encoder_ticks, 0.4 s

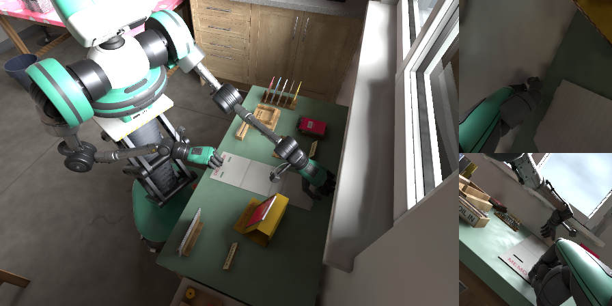R joints -7 12 -46 119 -22 -32 22, 370 101 12, 45 33 -83, 68 47 56, 0, tips 21 44 80, 17 47 124, 6 44 75, -10 40 66, -22 39 60. L joints 50 11 -23 59 -6 -61 14, 704 262 20, 8 35 -93, -100 -2 -9, 0, tips 55 -91 68, 23 -73 101, 5 -76 107, -13 -70 102, -31 -62 88. Torso joints 253. Base. Camera 821 -292 843, -44 44 -79, 73 68 -2
1971,2189,1529,3398,1800,1688,2300,0,21,44,80,17,47,124,6,44,75,-10,40,66,-22,39,60,2619,2179,1789,2719,1982,1355,2207,0,55,-91,68,23,-73,101,5,-76,107,-13,-70,102,-31,-62,88,253,0,0,2048

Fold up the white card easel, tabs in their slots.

1972,2188,1530,3389,1800,1689,2300,0,21,44,81,17,49,125,7,44,75,-10,40,66,-22,39,60,2630,2169,1803,2651,2003,1418,2211,0,55,-91,68,23,-73,101,5,-75,107,-13,-70,102,-30,-62,87,253,0,0,2048
